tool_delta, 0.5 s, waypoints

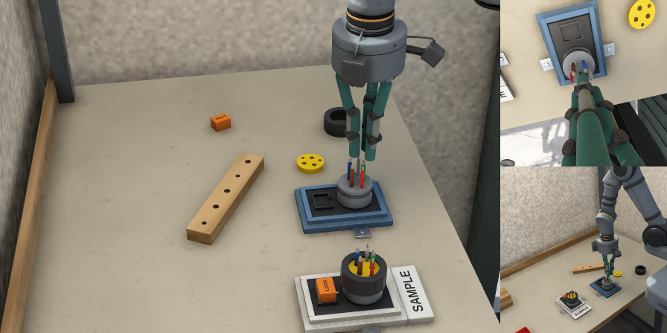R 141 705 1014, 0 100 0, -59 0 81, 12. Camera 1677, -2 59 81, 100 4 0

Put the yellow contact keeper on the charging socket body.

R494590501500500491550
